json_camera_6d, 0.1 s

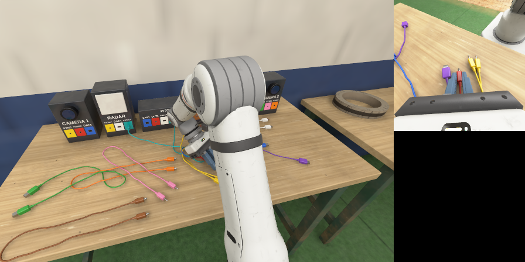R 69 124 676, 58 81 11, -58 50 -64, 12. Base. Head -12 38. Camera 530, 0 -79 -61
{"arm": {"position": [0.069, 0.124, 0.676], "rotation": [0.570, -0.307, -0.762, -0.581, 0.505, -0.638], "gripper": 0.012}, "base": [0.000, 0.000, 0.000], "head": [-0.202, 0.659]}

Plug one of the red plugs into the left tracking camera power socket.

{"arm": {"position": [0.068, 0.115, 0.670], "rotation": [0.579, -0.305, -0.756, -0.581, 0.497, -0.645], "gripper": 0.000}, "base": [0.000, 0.000, -0.001], "head": [-0.201, 0.659]}
